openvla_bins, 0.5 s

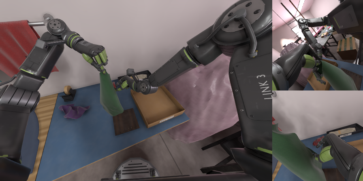R -115 -20 544, -82 41 40, -3 -72 70, 13, tips 15 27 125, 15 66 125, 7 44 75, -10 40 67, -21 39 59. L -143 -84 400, 39 75 53, -83 4 55, 0, tips 12 -40 125, 18 -48 125, 7 -45 63, -10 -43 56, -22 -41 51. Base. Head -3 46. Camera 1424, 0 -69 -72

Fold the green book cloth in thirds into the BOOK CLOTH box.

120 132 133 128 128 128 34 128 128 128 128 128 128 128 128 128 128 128 128 128 128 128 128 128 128 128 128 128 0 128 128 128 128 128 128 128 128 128 128 128 128 128 128 128 128 128 128 128 128
